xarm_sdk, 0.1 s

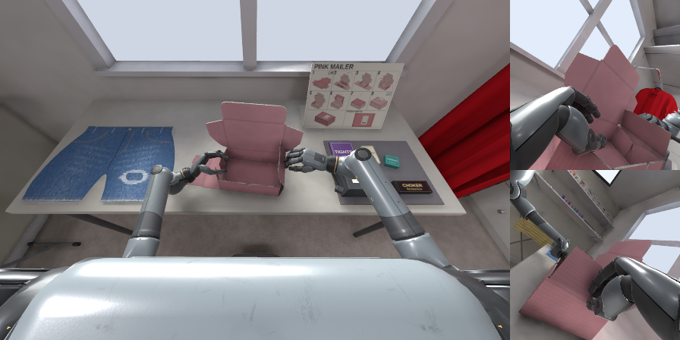R 481 -137 105, 22 63 -75, 24 71 66, 8, tips 17 35 122, 25 59 124, 6 61 124, -14 61 121. L 498 125 92, -7 -98 -16, -91 13 -38, 32, tips 17 -23 124, 26 -71 125, 6 -71 125, -15 -71 121. Base. Camera 116 -1 668, 53 0 -85, 0 -100 0
right.set_servo_cartesian([481.3, -137.3, 104.9, 138.6, 0.0, 161.0])
right.set_gripper_position(75)
right.move_thumb(16.9, 35.1, 122.4)
right.move_index(24.6, 59.1, 123.9)
right.move_middle(5.6, 61.1, 124.4)
right.move_ring(-13.8, 60.9, 121.2)
left.set_servo_cartesian([498.1, 124.5, 91.9, -112.9, -65.4, -163.1])
left.set_gripper_position(284)
left.move_thumb(17.0, -22.8, 123.6)
left.move_index(25.7, -71.3, 124.8)
left.move_middle(5.6, -71.4, 124.7)
left.move_ring(-14.7, -71.1, 121.3)
base.move(0.0, 0.0, 0.0)

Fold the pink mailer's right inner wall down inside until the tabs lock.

right.set_servo_cartesian([484.1, -130.4, 114.1, 137.9, -0.2, 162.8])
right.set_gripper_position(161)
right.move_thumb(17.3, 30.0, 123.8)
right.move_index(25.6, 65.5, 124.9)
right.move_middle(5.6, 64.0, 124.9)
right.move_ring(-13.8, 63.4, 121.2)
left.set_servo_cartesian([497.2, 124.5, 83.4, -111.6, -66.1, -164.2])
left.set_gripper_position(335)
left.move_thumb(11.2, -16.5, 123.7)
left.move_index(25.8, -71.4, 124.8)
left.move_middle(5.6, -71.3, 124.7)
left.move_ring(-14.7, -71.8, 121.1)
